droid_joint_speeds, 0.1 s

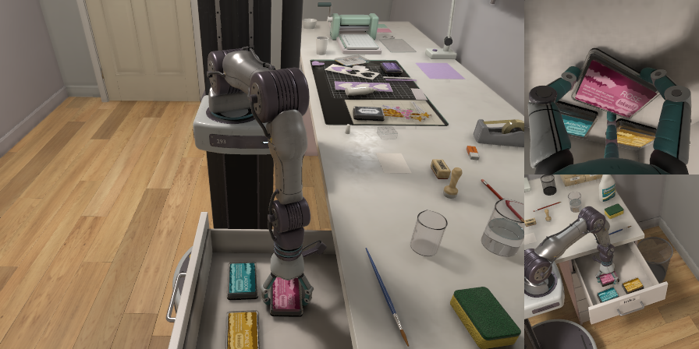R joints -22 73 98 8 22, 396 135 15, 1 0 -100, 100 0 1, 81, tips 0 -49 124, 40 23 123, -40 23 123. Torso joints 570. Camera 978 98 731, -83 -2 -56, -3 100 0

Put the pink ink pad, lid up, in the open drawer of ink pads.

[0.00, 0.00, 0.00, 0.00, 0.00, 0.28, 0.000, -0.019, -0.001, 0.019, 0.012, -0.005, -0.019, 0.012, -0.005, 0.000]
